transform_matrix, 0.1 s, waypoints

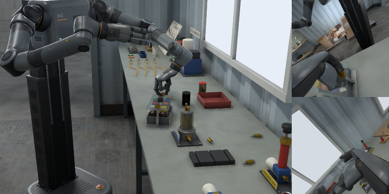R 613 -67 473, -8 97 -22, 100 7 -7, 96, tips 17 -13 122, 29 106 123, 6 107 125, -18 107 121. L 521 247 114, -1 0 -100, 52 85 0, 21, tips 17 -25 124, 25 -63 125, 6 -63 125, -13 -40 66. Base. Camera 1547 -1156 692, -59 73 -33, 78 63 0
right matrix: 0.051 0.995 -0.083 0.613 0.222 0.070 0.972 -0.067 0.974 -0.068 -0.218 0.473; gripper: 0.096; thumb: 0.017 -0.013 0.122; index: 0.029 0.106 0.123; middle: 0.006 0.107 0.125; ring: -0.018 0.107 0.121
left matrix: -0.854 0.520 -0.009 0.521 0.520 0.854 0.000 0.247 0.008 -0.005 -1.000 0.114; gripper: 0.021; thumb: 0.017 -0.025 0.124; index: 0.025 -0.063 0.125; middle: 0.006 -0.063 0.125; ring: -0.013 -0.040 0.066
base: 0.000 0.000 0.000

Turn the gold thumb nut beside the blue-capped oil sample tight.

right matrix: 0.051 0.995 -0.083 0.614 0.223 0.070 0.972 -0.066 0.974 -0.068 -0.218 0.473
left matrix: -0.848 0.529 -0.002 0.522 0.529 0.848 0.000 0.248 0.002 -0.001 -1.000 0.113; gripper: 0.002; thumb: 0.020 -0.059 0.110; index: 0.024 -0.046 0.119; middle: 0.006 -0.047 0.117; ring: -0.013 -0.040 0.063
base: 0.000 0.000 0.001
